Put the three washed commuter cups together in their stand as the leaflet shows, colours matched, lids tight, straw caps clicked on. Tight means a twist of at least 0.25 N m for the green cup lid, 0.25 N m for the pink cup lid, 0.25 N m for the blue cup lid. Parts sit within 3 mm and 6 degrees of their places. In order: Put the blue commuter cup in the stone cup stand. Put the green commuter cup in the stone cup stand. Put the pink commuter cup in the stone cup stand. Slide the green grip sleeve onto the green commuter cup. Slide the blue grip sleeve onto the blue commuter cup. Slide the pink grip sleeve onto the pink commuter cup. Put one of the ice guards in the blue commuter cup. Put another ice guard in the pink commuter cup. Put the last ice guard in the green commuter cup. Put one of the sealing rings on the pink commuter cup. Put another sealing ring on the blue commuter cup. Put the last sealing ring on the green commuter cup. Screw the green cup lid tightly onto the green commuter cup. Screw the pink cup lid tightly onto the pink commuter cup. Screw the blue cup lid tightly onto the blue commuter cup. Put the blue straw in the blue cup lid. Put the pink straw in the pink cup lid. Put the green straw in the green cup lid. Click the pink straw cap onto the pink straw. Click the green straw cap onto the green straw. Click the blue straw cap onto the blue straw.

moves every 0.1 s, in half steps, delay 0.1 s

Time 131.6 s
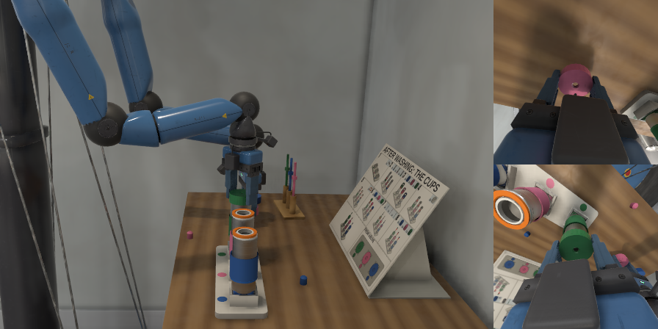C515 R497604546500600499441501581059e421553520 L503635607500600500522500402059e426558614

R501502501500520500500
hold
hold
R500502500500498500514
R500502500500498500511
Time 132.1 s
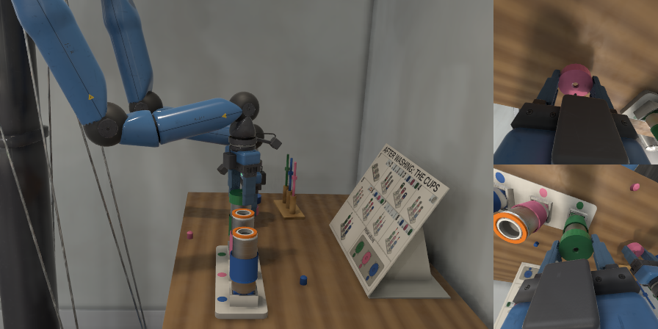C515 R497604546500600499449501586059e422553521 L503635607500600500522500402059e426558614

hold
hold
R500500500500492500500 L500498500
R500500500500456500500
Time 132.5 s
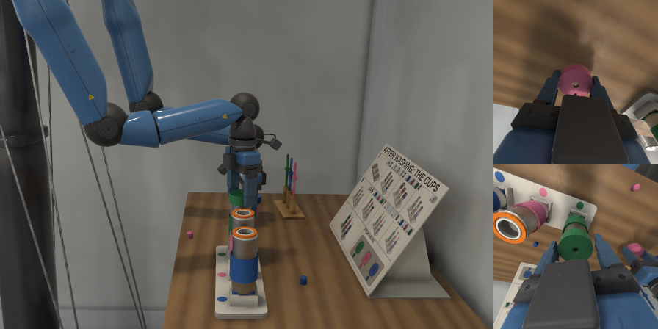C515 R497604546500600499446501584070e422553521 L504635607500600500522500402059e426558614

R500498500500418500500
R500498500500402500500
R500500500500400500500
R500500500500400500500
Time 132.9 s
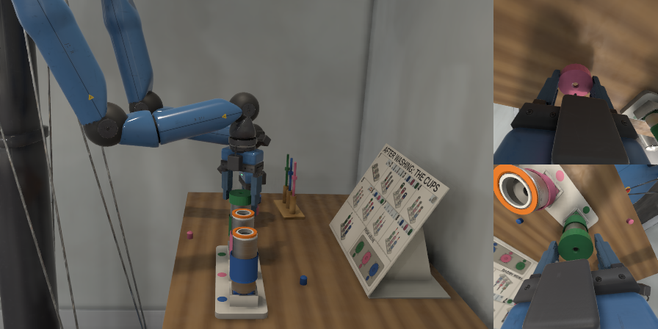C515 R497604546501600499405501531070e421553521 L504635607500600500522500402059e426558614

R500500500499400501500
R500500500499398501500
R500498500500398500500
R500498500500400500500
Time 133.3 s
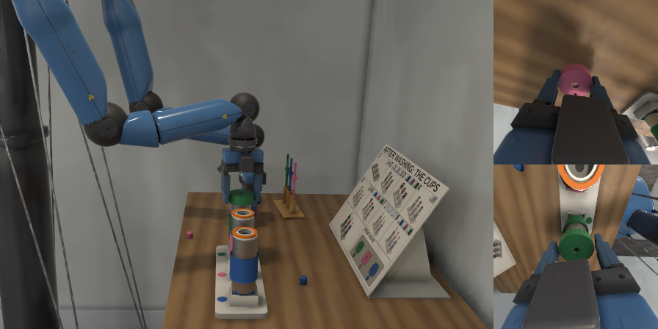C515 R497604546501600499411500455070e421553521 L504635607500600500522500402059e426558614

R499500499499400501500
R500500500499398501500
R500500500499398501500
R499500501500400500500
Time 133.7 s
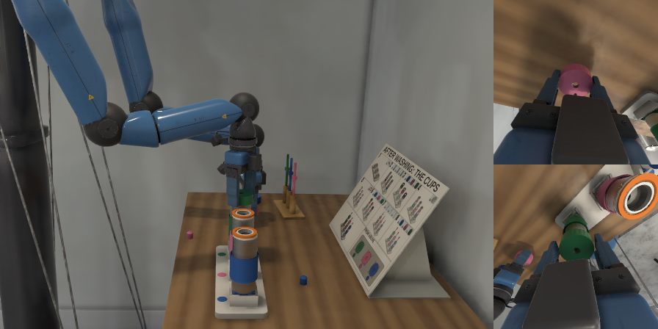C515 R497604546501600499469499405070e422553521 L504635607500600500522500402059e426558614

R499500501500400500500
R500498500499398501500
R500498500499398501500
R500500500499400501500
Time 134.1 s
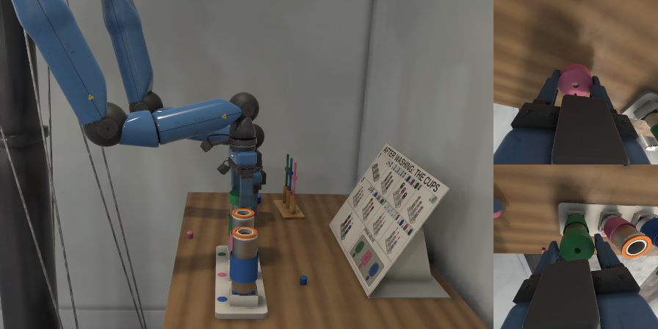C515 R497604546501600499545499411070e422553521 L504635607500600500522500402059e426558614

R499500499499400501500
R500500500500398500500
R500500500500398500500
R499500499499400501500
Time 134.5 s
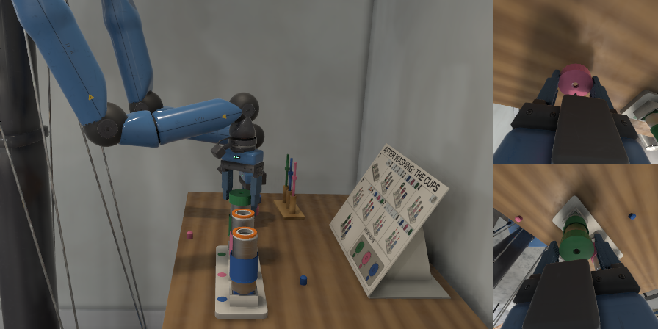C515 R497604546501600499595499468070e421553521 L504635607500600500522500402059e426558614

R499498499499400501500
R500498500500398500500
R500500500500398500500
R500500500499400501500
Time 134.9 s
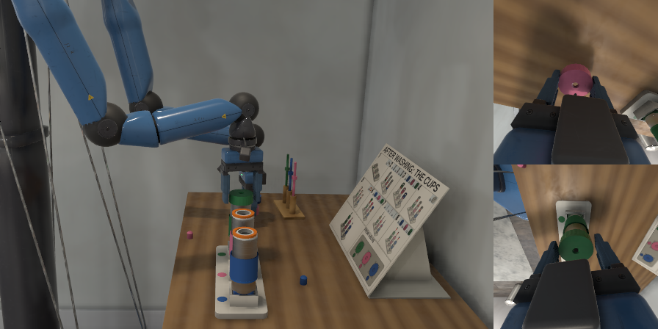C515 R497604546501600499590500544070e421553521 L504635607500600500522500402059e426558614

R500500500499400501500
R500500500500398500500
R500500500500398500500
R500498500499400501500
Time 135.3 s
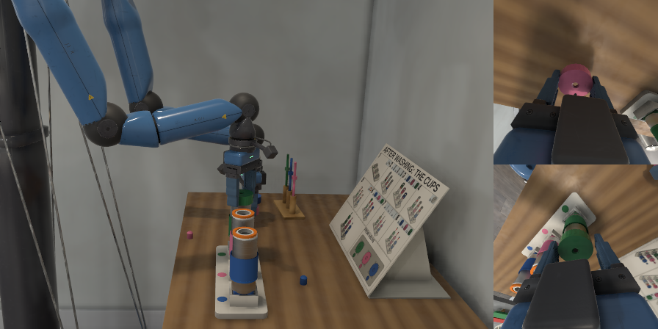C515 R497604546501600499533500594070e421553521 L504635607500600500522500402059e426558614

R499498501499406501500
R499500501500442500500
hold
R500500500500498500500
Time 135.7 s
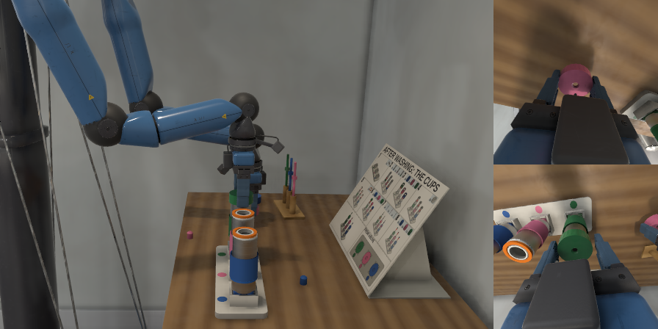C515 R497604546501600499488501599070e421553521 L504635607500600500522500402059e426558614

R500498500500500500478
hold
hold
R499500499
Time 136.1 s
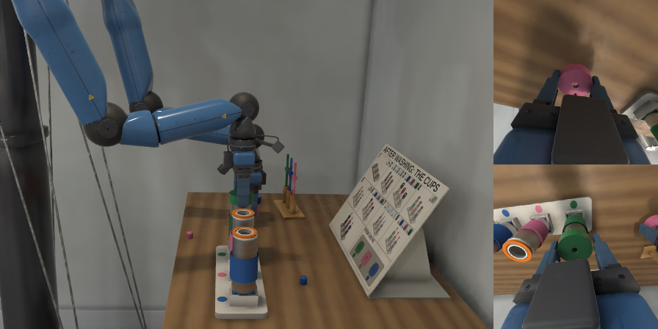C515 R497604546501600499488501599059e421553521 L504635607500600500522500402059e426558614

hold
hold
R500500500500508500500
R500500500500544500500
R500500500500582500500
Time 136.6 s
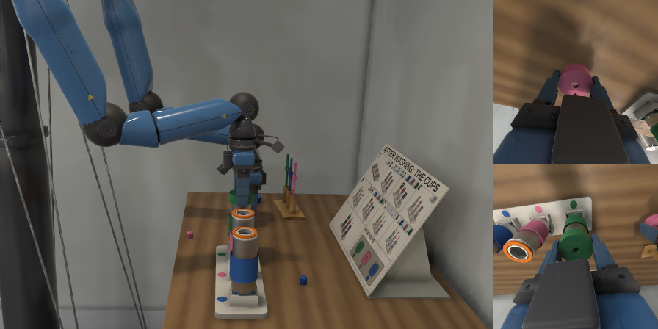C515 R497604546501600499496501600059e421553521 L504635607500600500522500402059e426558614

R500500500500598500500
R500500500500600500500
R500500500501600499500
R500500500501602499500
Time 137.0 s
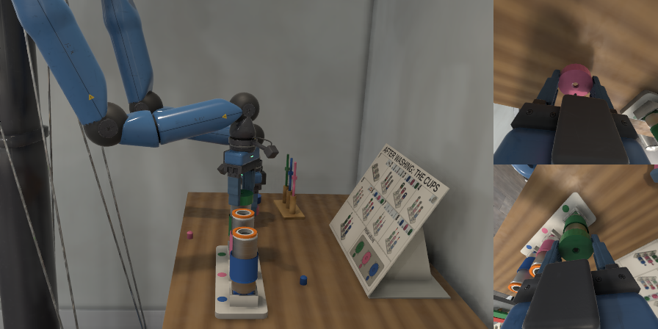C515 R497604546500600499564501577059e421553521 L504635607500600500522500402059e426558614

R500500500501602499500
R500500500501600499500
R500500500501600499500
R500500503501602499500
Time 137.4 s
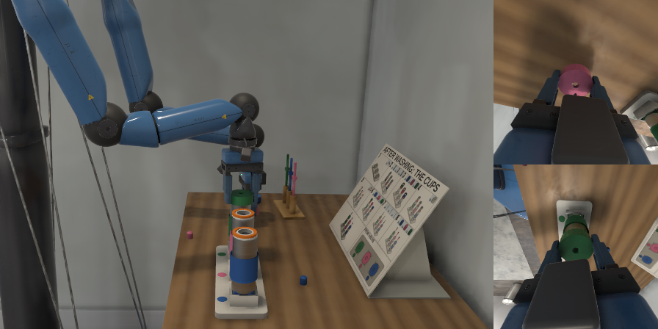C515 R497604546500600499598500519059e421553521 L504635607500600500522500402059e426558614

R500500503501602499500
R501500501501602499500
R501500501501602499500
R501500501500600497500
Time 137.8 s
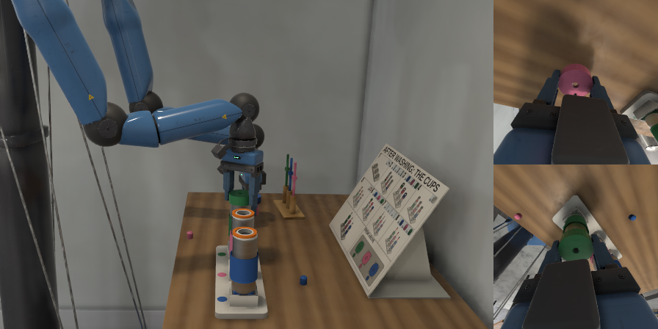C515 R497605546500600499577500436059e422553521 L504635607500600500522500402059e426558614

R500500500500600497500
R500500500500602497500
R500500500500602497500
R501500499500602497500
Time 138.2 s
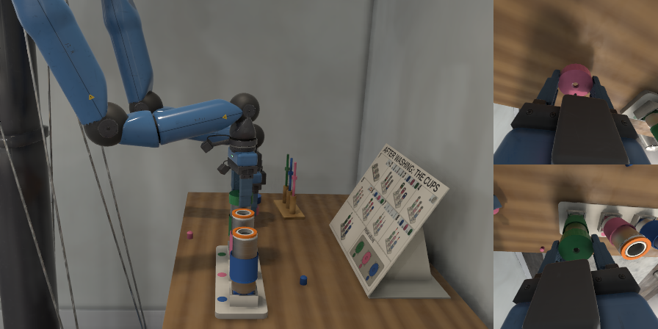C515 R497605546500600499510499401059e422553521 L504635607500600500522500402059e426558614

R501500499500602497500
R501500499500600497500
R500500500500600497500
R500500500500602497500
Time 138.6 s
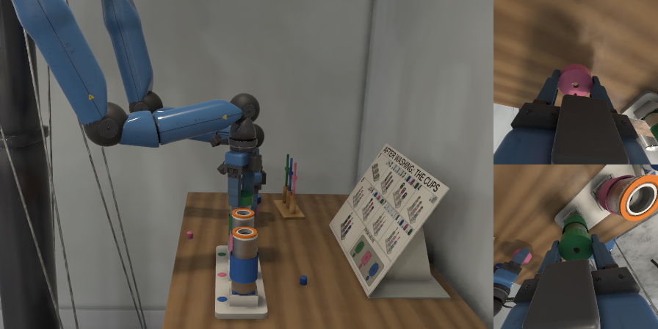C515 R497605546500600500445499416059e422553521 L504635607500600500522500402059e426558614

R500500500499602499500
R501500499499602499500
R501500499499602499500
R500500500499602499500
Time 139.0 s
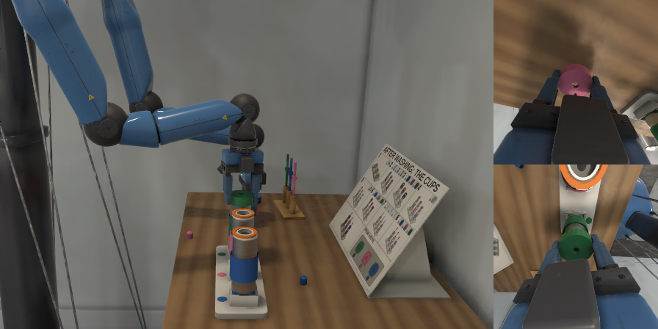C515 R497605546500600500401500489059e422553521 L504635607500600500522500402059e426558614

R500500500499600499500
R499500499499600499500
R499500499499602499500
R499500499499594499500
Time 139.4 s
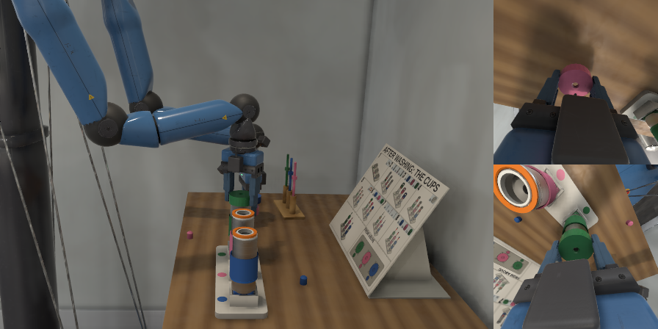C515 R497605546500600500422500562059e421553521 L504635607500600500522500402059e426558614

R500500500500558500500
R500498500500520500500
hold
hold
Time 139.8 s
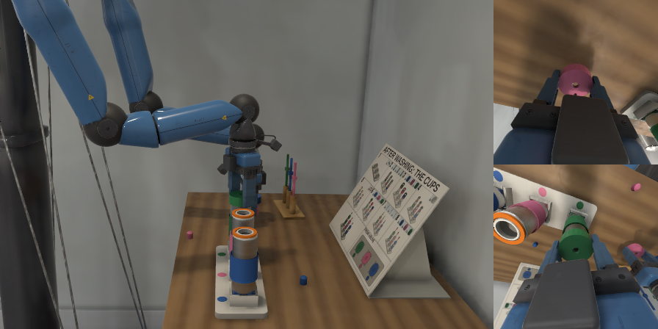C515 R497605546500600500449501586059e421553521 L504635607500600500522500402059e426558614

hold
hold
hold
R497496500
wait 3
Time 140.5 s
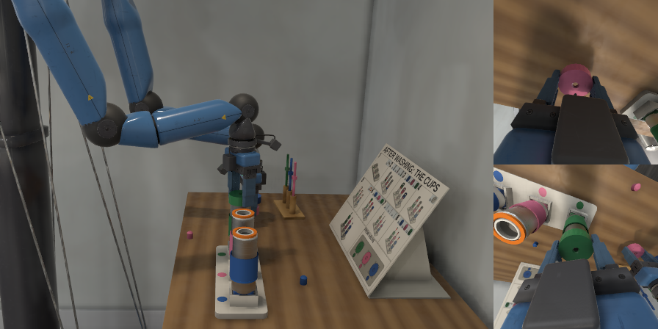C515 R497605546501600499448501586059e421553520 L504635607500600500522500402059e426558614

R500498500499500501514
R500498500499500501511
hold
hold
R499500499500478500500
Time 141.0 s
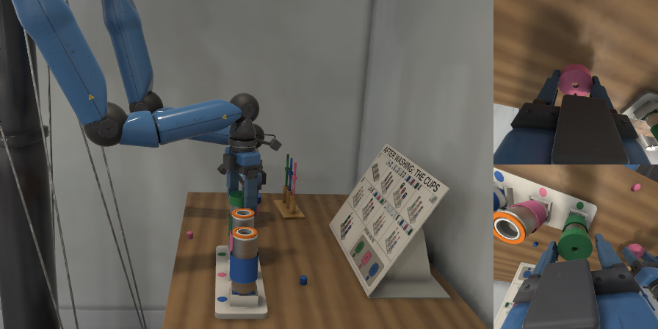C515 R497605546500600499448501586073e422553521 L504635607500600500522500402059e426558614

R499500499500438500500
R500500500500410500500
R500500500500402500500
R499500501499402501500
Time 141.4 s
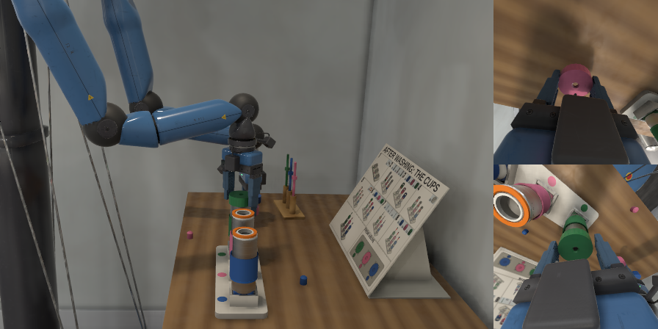C515 R497605546501600499413501550070e421553521 L504635607500600500522500402059e426558614

R500500500499402501500
R500498500501402501500
R500498500501402501500
R500500500499402501500
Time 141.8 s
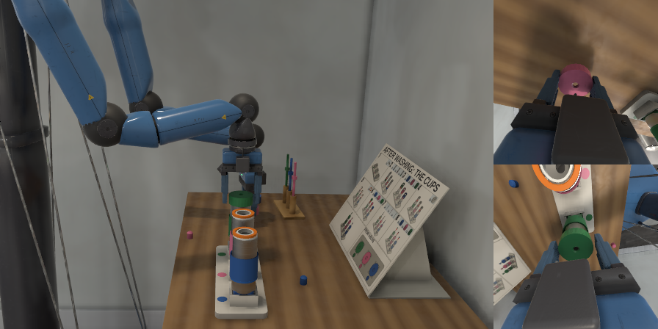C515 R497605546500600500403500476070e421553520 L504635607500600500522500402059e426558614

R500500500499402501500
R500500500500402500500
R499500499500402500500
R497498500500402500500
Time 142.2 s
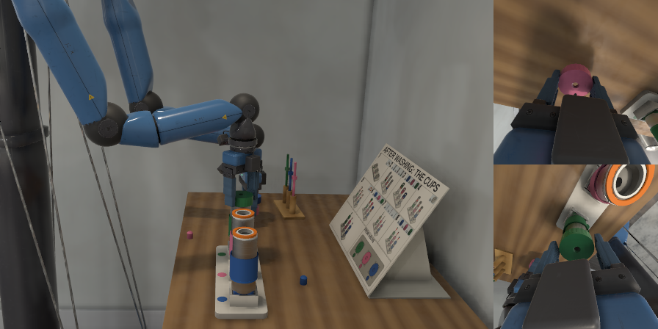C515 R497605546500600499446500416070e421553521 L504635607500600500522500402059e426558614

R500498500499402501500
R500500500499402501500
R500500500500402500500
R500500500500402500500
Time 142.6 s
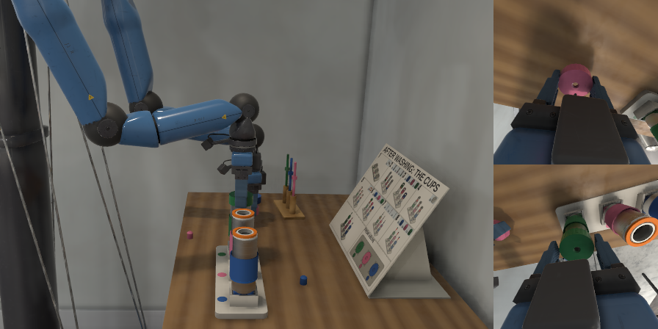C515 R497605546500600499518499402070e421553521 L504635607500600500522500402059e426558614

R500500500499402501500
R500498500499402501500
R500498500500402500500
R500500500500402500500
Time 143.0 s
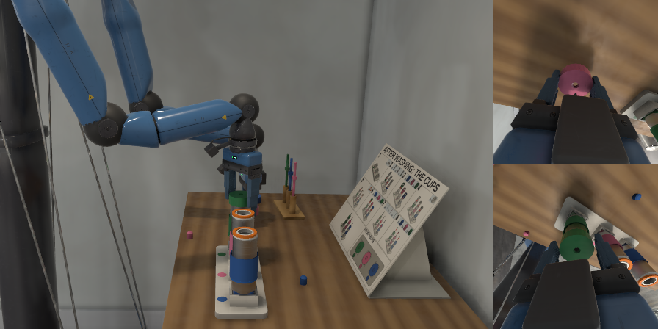C515 R497605546500600499581499441070e421553521 L504635607500600500522500402059e426558614

R499500501499402501500
R499500501499402501500
R500500500500402500500
R499500499500402500500
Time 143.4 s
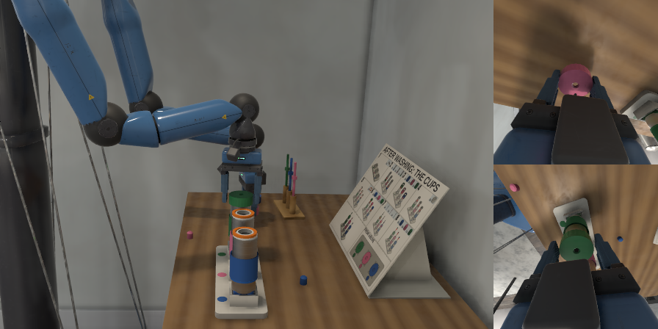C515 R497605546500600499599500513070e421553521 L504635607500600500522500402059e426558614

R499498499500402500500
R500498500500424500500
R500500500500464500500
R500500500
